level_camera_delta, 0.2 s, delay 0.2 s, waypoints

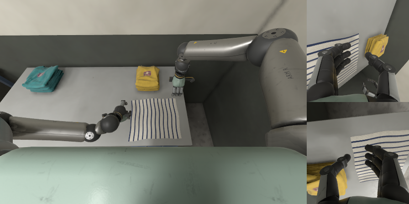R 156 641 455, 0 100 -5, -1 -5 -100, 36, tips 0 -28 145, 23 26 147, 0 26 147, -23 26 147. L -174 637 317, 7 73 68, -2 -68 73, 36, tips 0 28 145, 23 -26 147, 0 -26 147, -23 -26 147. Base. Head 0 60. Camera 1584, 0 87 49, 100 0 0

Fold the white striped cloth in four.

R499505500500499500499t500500500i500500500m500500500r500500500 L502505506494500500499t500500500i500500500m500500500r500500500 B500500500 E500499
